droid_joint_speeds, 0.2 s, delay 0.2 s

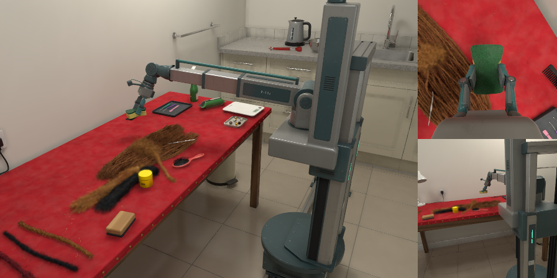R joints -8 94 157 157 22 -74 -51, 878 201 893, 28 41 -87, 84 -55 1, 43. Torso joints 540. Base. Camera -273 1484 1539, 44 -78 -44, -88 -48 -2

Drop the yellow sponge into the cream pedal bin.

[0.19, 0.05, -0.092, -0.092, -0.12, 0.05, 0.31, 0.57, 0.000, 0.000, 0.000, 0.00]
